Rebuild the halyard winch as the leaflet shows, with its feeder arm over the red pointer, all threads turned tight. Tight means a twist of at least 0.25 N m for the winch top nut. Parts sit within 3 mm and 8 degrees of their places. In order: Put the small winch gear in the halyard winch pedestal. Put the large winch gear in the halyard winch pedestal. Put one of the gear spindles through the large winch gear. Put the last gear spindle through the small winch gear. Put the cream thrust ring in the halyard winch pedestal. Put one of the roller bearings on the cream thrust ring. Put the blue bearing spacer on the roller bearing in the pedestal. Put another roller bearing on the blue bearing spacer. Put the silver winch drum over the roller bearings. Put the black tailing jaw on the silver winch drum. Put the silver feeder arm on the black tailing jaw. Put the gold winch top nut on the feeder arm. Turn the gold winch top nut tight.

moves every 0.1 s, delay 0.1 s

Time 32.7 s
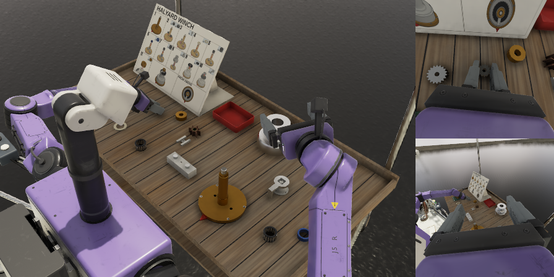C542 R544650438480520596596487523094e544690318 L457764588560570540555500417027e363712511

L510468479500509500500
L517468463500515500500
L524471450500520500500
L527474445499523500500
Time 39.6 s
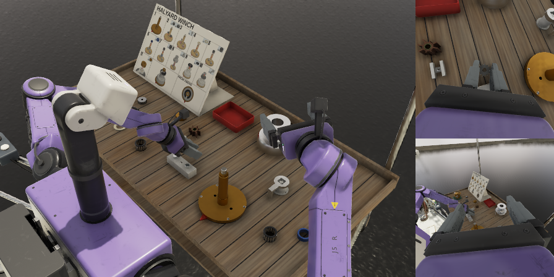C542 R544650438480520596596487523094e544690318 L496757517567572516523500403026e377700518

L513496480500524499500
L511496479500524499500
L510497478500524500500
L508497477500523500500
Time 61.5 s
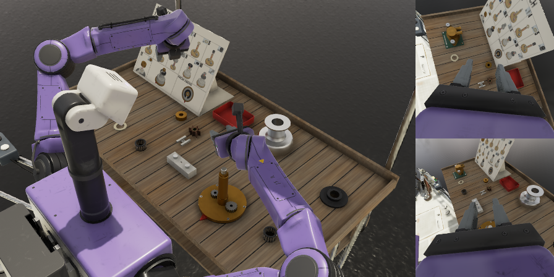C542 R508703480470549582592493538036e546666357 L470690560481578560595500531053e400661505

R467549540492497499500
R467548541492497499500
R467549541492497499500
R466549541492497498500
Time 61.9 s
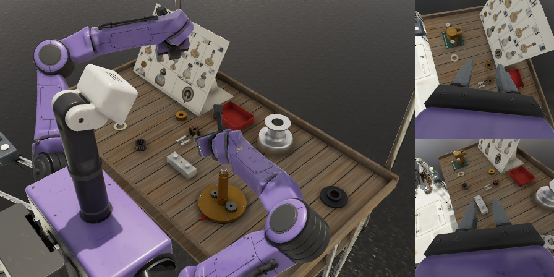C542 R496719494468557576591495542036e540663379 L470690560481578560595500531053e400661505

R466549540492497498500
R467548540492497499500e474518562
R468547540492498499500e475525558
R470546538493498499500e476529553
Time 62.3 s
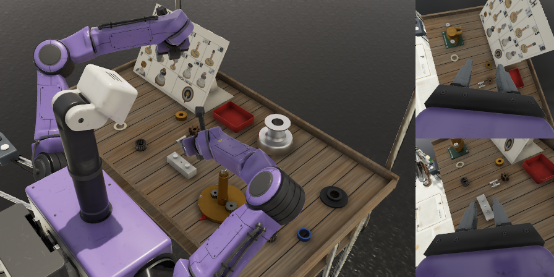C542 R485736507466564569589498546036e532669400 L470690560481578560595500531053e400661505

R476540531495498499500e480528542
R483533522e485523530
R492520512499500500500e491514516
Re496506507
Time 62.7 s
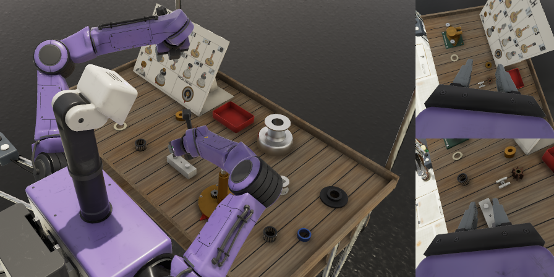C542 R476750517465569564588500548036e527678412 L470690560481578560595500531053e400661505

hold
hold
hold
hold
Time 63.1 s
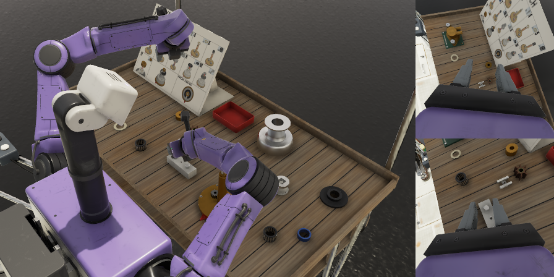C542 R476751518465569564588500547036e526678413 L470690560481578560595500531053e400661505

R498509504
R497518507
R496525508
R496524508
R497516505
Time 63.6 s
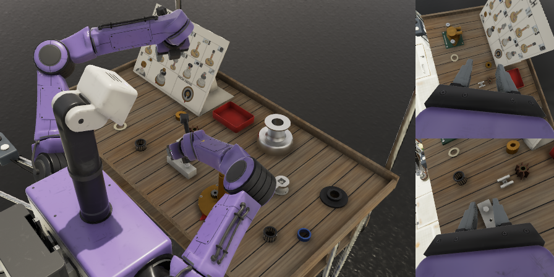C542 R475757520465569564588500547036e525682416 L470690560481578560595500531053e400661505

hold
hold
R500500500500500500464
hold
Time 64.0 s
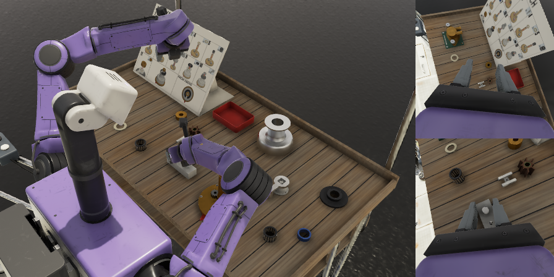C542 R475760520465569564588500547033e524683417 L470690560481578560595500531053e400661505

R500500500
hold
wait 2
R501488500
R501474499
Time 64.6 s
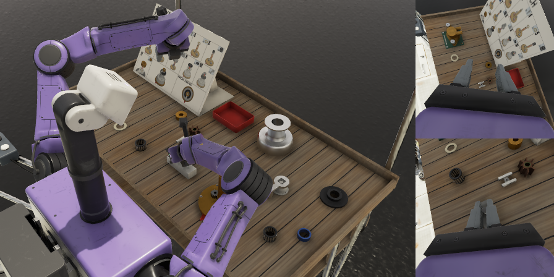C542 R475760520465569564588500548014e524683417 L470690560481578560595500531053e400661505

R502457498
R505448494e506476482
R512445484
R521446474500499500500
